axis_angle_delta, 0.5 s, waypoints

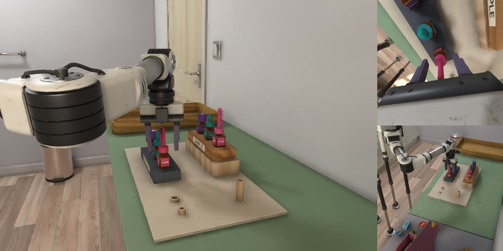R 666 173 96, 0 0 -100, 100 5 0, 60. Base. Camera 705 -552 355, 4 96 -27, 100 -4 0

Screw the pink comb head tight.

position: 0.1 0.0 0.0; rotation: 0.00 0.00 1.00 44.3
base: 0.0 0.0 0.0
